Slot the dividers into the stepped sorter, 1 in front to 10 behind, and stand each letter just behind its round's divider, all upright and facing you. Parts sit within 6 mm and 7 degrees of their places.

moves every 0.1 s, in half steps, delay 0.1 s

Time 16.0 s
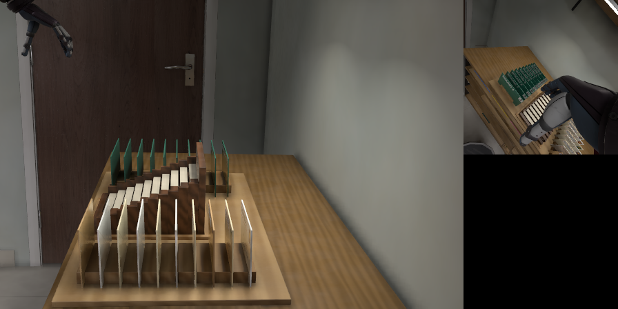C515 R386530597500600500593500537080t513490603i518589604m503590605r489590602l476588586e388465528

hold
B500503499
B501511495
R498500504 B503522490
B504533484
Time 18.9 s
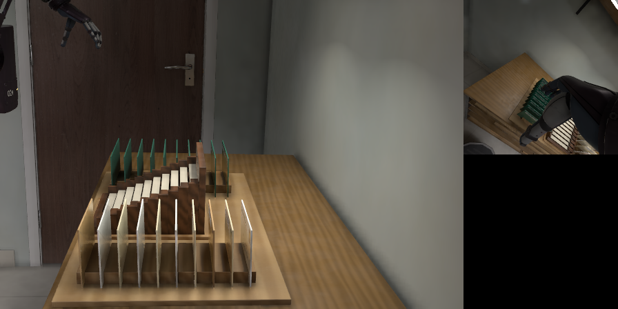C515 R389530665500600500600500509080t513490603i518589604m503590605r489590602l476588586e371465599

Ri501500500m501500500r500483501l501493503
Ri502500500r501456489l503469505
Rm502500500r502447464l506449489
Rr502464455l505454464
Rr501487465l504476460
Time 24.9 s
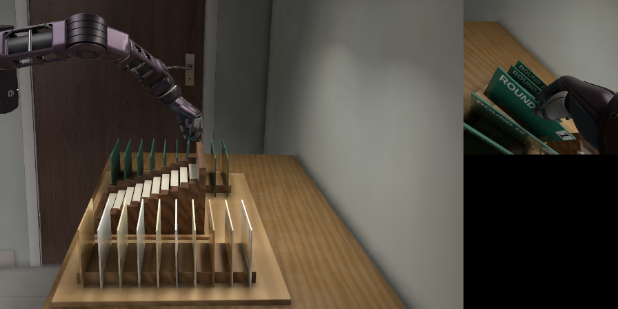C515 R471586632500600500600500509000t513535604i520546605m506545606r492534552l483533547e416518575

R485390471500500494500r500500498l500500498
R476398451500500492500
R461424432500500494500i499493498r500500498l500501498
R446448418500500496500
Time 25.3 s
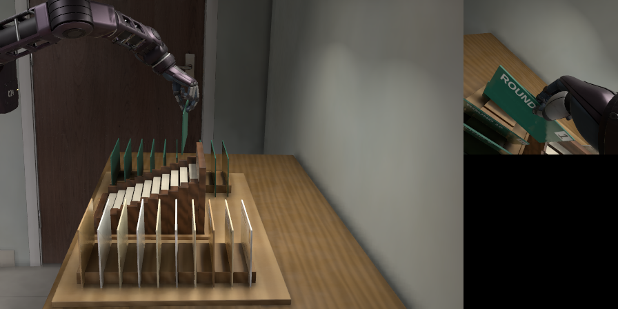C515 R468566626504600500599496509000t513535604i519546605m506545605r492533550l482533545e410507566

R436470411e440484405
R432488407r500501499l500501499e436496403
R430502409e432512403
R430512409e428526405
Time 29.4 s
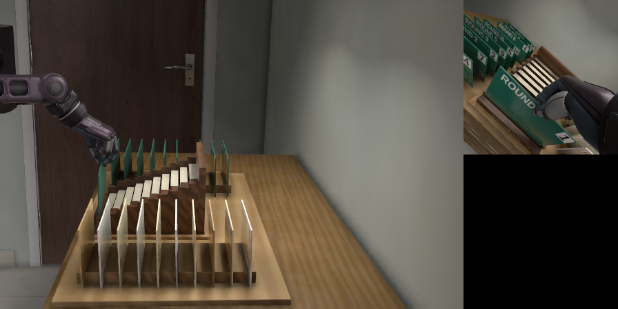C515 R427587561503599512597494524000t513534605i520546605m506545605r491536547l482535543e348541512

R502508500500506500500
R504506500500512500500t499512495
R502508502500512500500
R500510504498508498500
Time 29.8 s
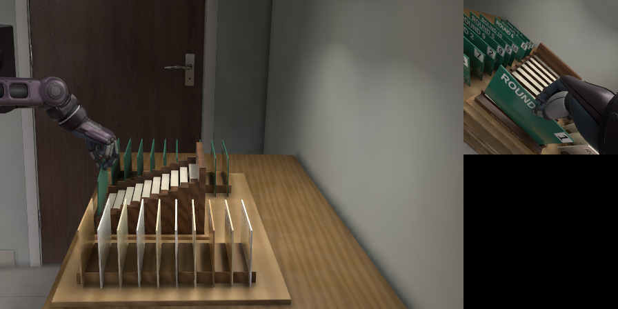C515 R427589561504599512598494520000t513534605i520546605m506545605r491536547l482535543e348541512

R498510506496504498500
R498510508494502500500
R498510508494500500500
R498510510494500500500
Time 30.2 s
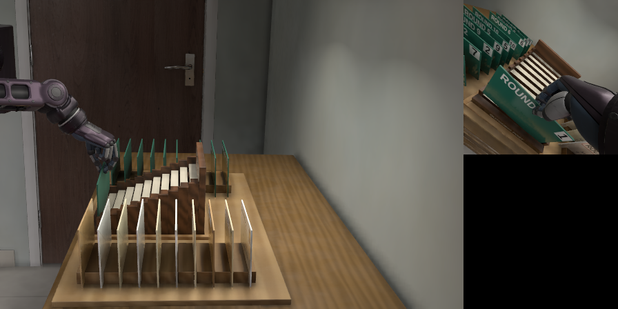C515 R427591561505599510599494516000t513534604i520546605m506545605r491536547l482535543e349540512

R498510510494500500500
R500510510494500500500
R500508510494500500500
R500508510494500502500
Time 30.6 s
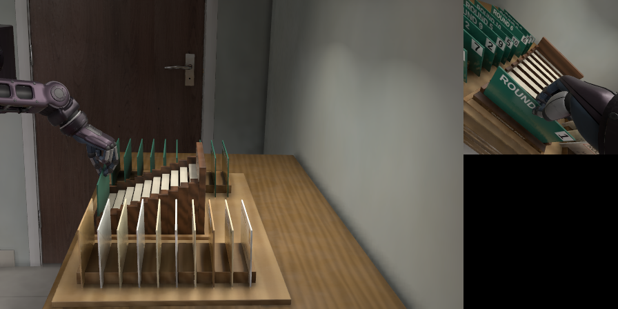C515 R427593562504600506599495516000t513534604i520546605m506545605r491536547l482535543e352539512

R500510508492500502500
R500510508492500502500
R500506508
hold
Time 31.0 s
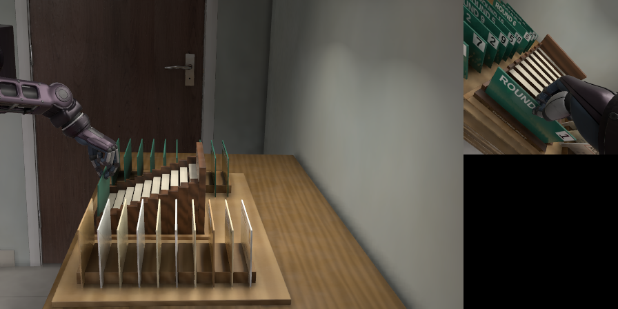C515 R427596564503600501599497516000t513534604i520546605m506545605r491536547l482535543e356538513

hold
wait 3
R498500502
hold
hold
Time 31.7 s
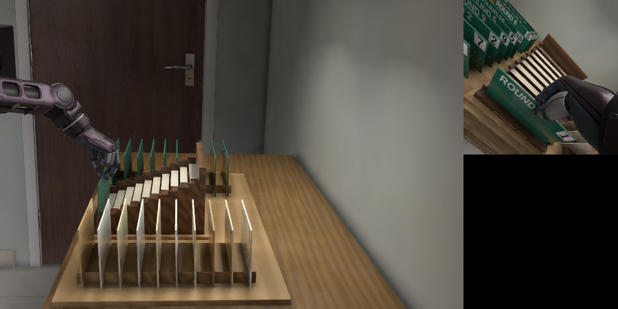C515 R427596564503600500599497516000t513534604i520546605m506545605r491536547l482535543e357537513

hold
R502500502t500507498i499496499m499495498
R504498502t500501500i500499500m500499500
Rt500498500i500502500m500502500
R502498502t500497500i500504500m500504500
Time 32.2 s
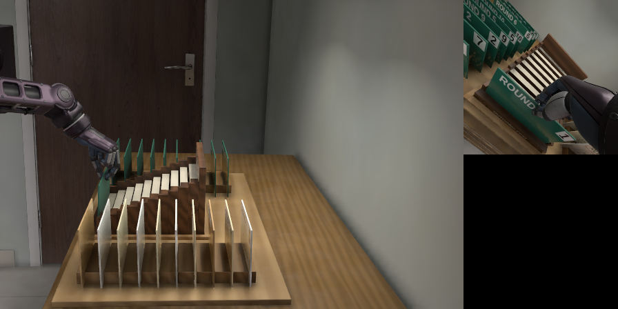C515 R427596564503600500599497516000t512533605i519546606m505545606r491536547l482535543e357537513

R502500502t500497499m500504499
R502496502m500503500
R502482502
R500462504t500499500m500501500r500500501l500500501
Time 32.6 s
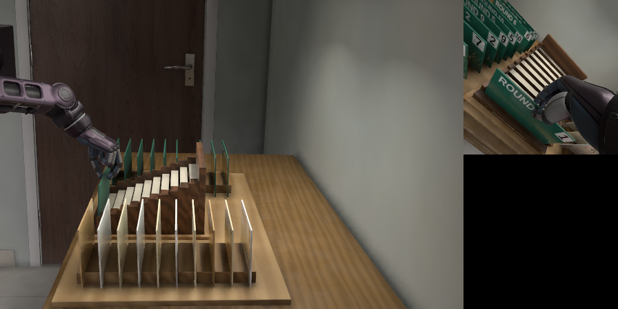C515 R428595564503600500599497516007t513530604i519550606m506549605r491536547l482535543e357537513

R503440520500504502500r500499504l500499503
R506426540500508504500t500497501i500502500m500503500r500499503
R511430568498510504500t500498500r500497503l501498504
R514444591498508504500t500498500m500502500r500499503e596456534
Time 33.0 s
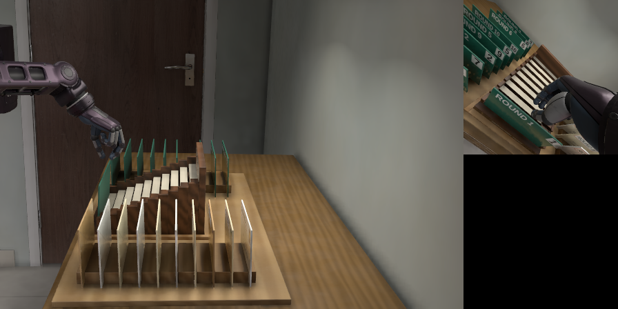C515 R428585568502600500599498513009t512529604i519550606m506550605r491535550l481534546e360535514

R517462607r500499503l501499503e608456547
R517478613e609456559
R517488613r500500502e605452573
R517496613l500500501e600444592
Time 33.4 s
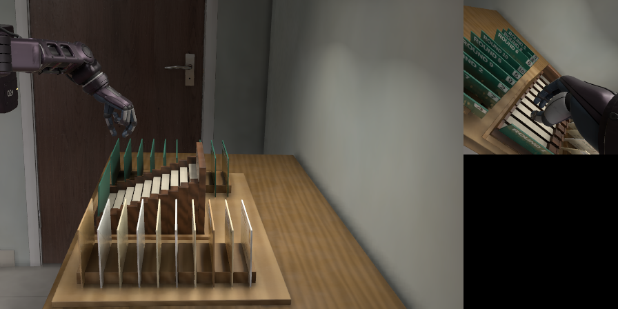C515 R431576588500600499600500510012t512527604i520552606m506552605r491533554l482533549e381525523

R517502615e591438602
R515510613r500500501e581450610
R513524610e571464613
R511536602e561488609
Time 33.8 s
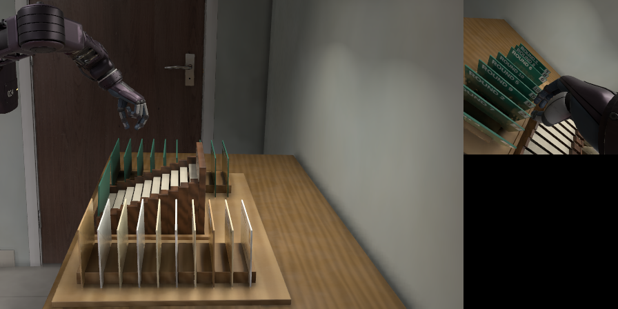C515 R435576611500600499600501510012t512527604i520552606m506552605r492533555l482533550e401513544

R508550582e550514588
R505556556502500498500
R501548530
R498532510
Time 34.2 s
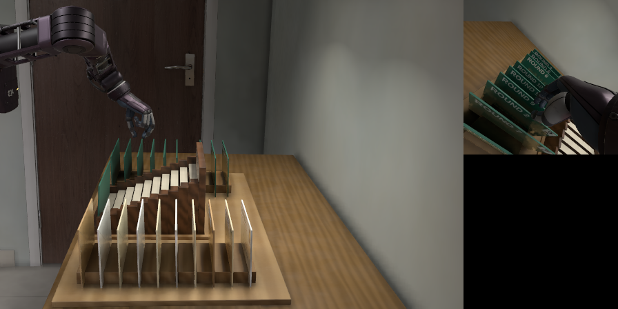C515 R437587629500600500600500510012t512527604i520552606m506552605r492533555l482533550e412515563

R496516502500500500500
hold
hold
hold
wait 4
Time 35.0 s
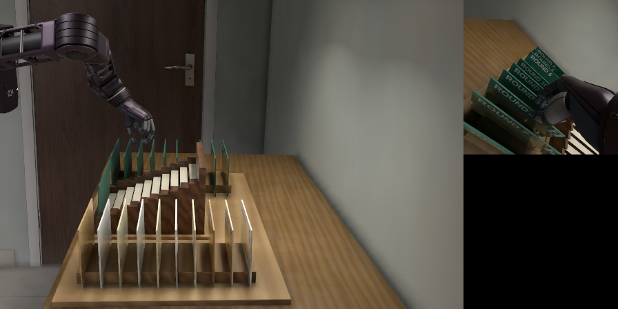C515 R437591629500600500600500510012t512527604i520552606m506552605r492533555l482533550e413518565

R498504502
R498514500
R498528500
R498534502t500505500i500494500m500495500
R498528502
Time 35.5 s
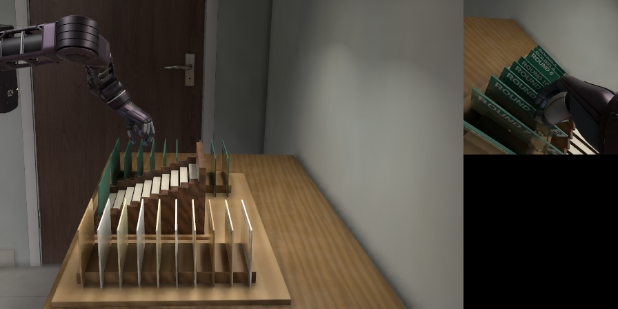C515 R437594629500600500600500509012t512527604i520552606m506552605r492533555l482533550e414520565

R498516502t500505500i500493499m500495500
R498506502t500505500i500494499m500495500
Rt500504500m500495500
Rt500502499i500499499m500499499
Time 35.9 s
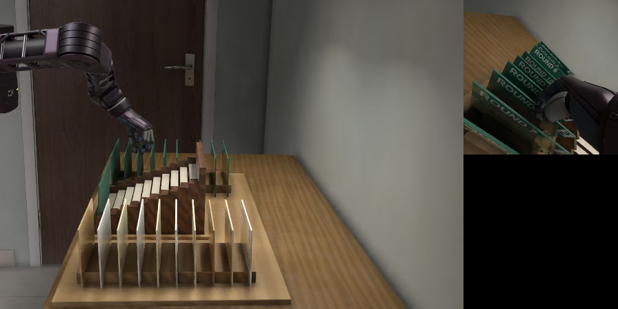C515 R437598629500600500600500510001t512532605i520545605m506546605r492533555l482533550e415523566

Rt501507497i499497498m499498498r500500499l500500499
Rt502512495i498495498m499497497r500500497l501500498
R498498502t502513495i498494498m499496498
R498488502t501511496m500495498l501500498
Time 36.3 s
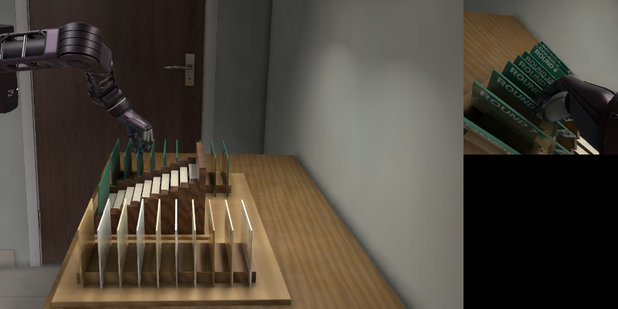C515 R437598629500600500600500510000t513533604i520545605m505545605r492533555l482533549e415523566

R498474500i499493497r500500498l501500498
R498452498r500500498
R500432492r500500498l500500498
R501418472500500498500e468442459
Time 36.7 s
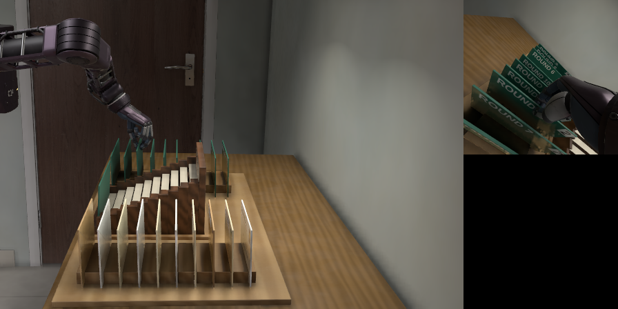C515 R437593629500600500600500509000t513533604i520544605m506545605r492533551l483533547e414520565

R500414448r500500498l500500498
R499420426500498496500
R498430414500496496500
R496442406500496494500
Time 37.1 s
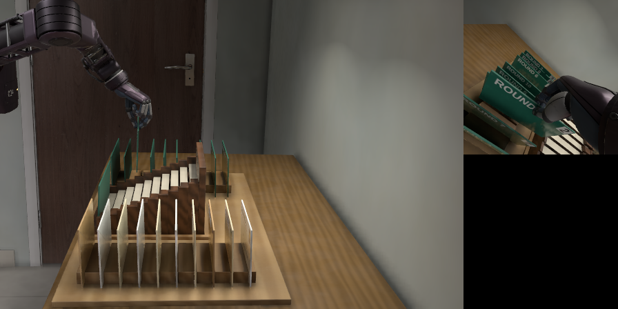C515 R437576619502600500599498510000t512533604i520544605m506545605r492533549l482533545e405510552

R494454402r500501499l500501499
R491466396500498496500e410520406
R489478394
R485494395
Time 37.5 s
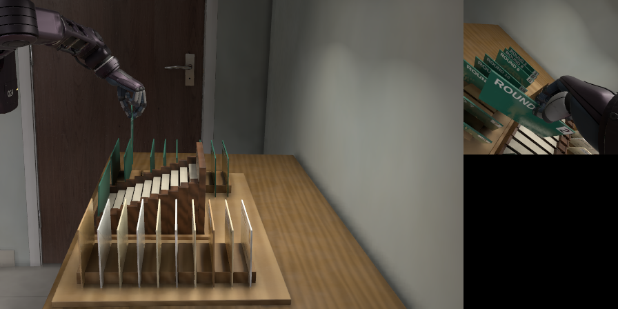C515 R437566598505600501599495512000t512533604i520544605m506545605r492534548l482533544e388511532

R483508397498500500500r500501499l500501499
R484528401
R484544409
R485558429
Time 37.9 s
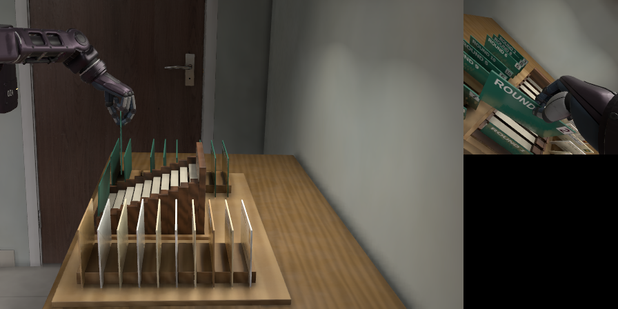C515 R434568576506600501599494513000t512533604i520544605m506545605r492535548l482534543e369524517

R488560452t502511496r499501499l500501500
R495548478
R498532494
R500516502
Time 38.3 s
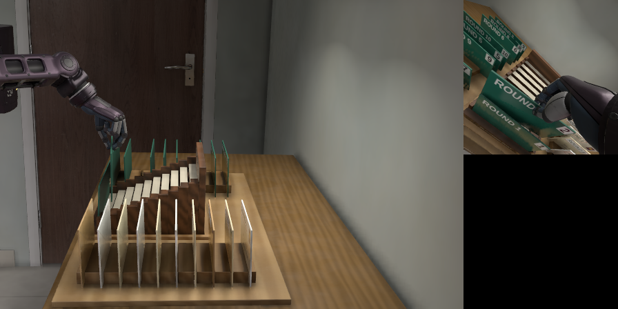C515 R431579565505600501599495513000t513533604i520544605m506545605r491536547l482535543e359534513

hold
hold
hold
R498498500504504500500
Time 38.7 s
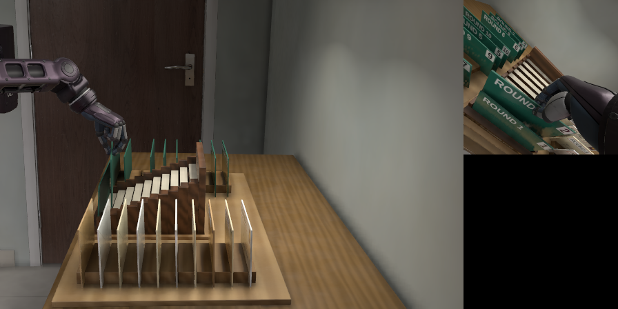C515 R432581565505600500599495513000t513533604i520544605m506545605r491536547l481535543e359534513

R496498494510514502500
R496496490514520501500
R496500492512516501500
R498506496
